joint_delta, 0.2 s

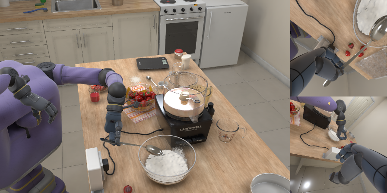R joints 135 24 -82 123 -86 88 -92, 364 -26 261, 0 0 -100, 97 26 0, 44, tips 17 11 106, 26 70 106, 7 70 106. L joints 97 28 -70 79 -81 66 9, 645 55 204, 61 -77 -18, 36 7 93, 0, tips 17 -33 105, 26 -45 106, 7 -45 106. Torso joints 297. Camera 1150 -587 948, -42 72 -55, 86 51 0

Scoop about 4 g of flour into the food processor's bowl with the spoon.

R500500500500500500500499t500500500i500499500m500499500 L483487530428565522464500t503478490i500515491m500508496
